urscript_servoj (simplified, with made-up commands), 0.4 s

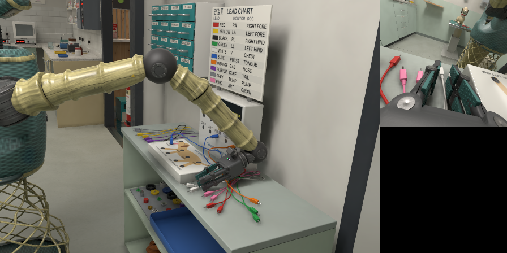R joints 113 27 -1 66 -25 -113 -9, 648 -549 793, -93 6 -36, 7 100 0, 23. Torso joints 496. Base. Camera 55 -1498 1328, 47 84 -29, 88 -48 4
servoj([1.9692, 0.4627, -0.0173, 1.1545, -0.4407, -1.9759, -0.1605])
rq_move(202)
set_torso([0.496])
set_base([0.000, 0.000, 0.0000])

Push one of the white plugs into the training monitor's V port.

servoj([1.9890, 0.4715, -0.0287, 1.1941, -0.4475, -1.9539, -0.1553])
set_base([0.000, 0.000, -0.0003])
